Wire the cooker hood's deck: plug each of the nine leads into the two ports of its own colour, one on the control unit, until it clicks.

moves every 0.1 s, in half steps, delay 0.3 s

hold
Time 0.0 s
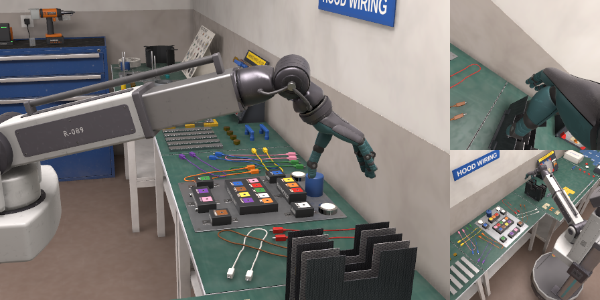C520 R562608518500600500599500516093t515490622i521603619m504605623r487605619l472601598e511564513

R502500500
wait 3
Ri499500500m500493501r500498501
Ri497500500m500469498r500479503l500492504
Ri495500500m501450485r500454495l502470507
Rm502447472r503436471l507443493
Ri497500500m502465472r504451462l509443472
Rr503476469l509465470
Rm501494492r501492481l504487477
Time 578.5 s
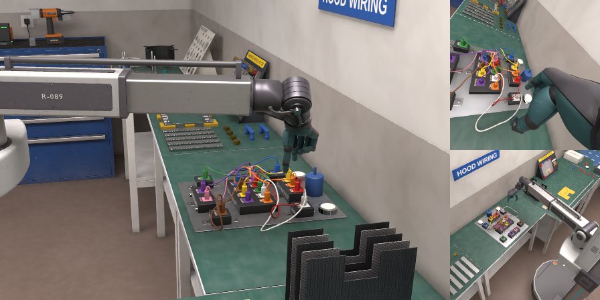C520 R544629586490599503536501593043t515505622i515590622m506536587r491532579l482532570e517578556

done
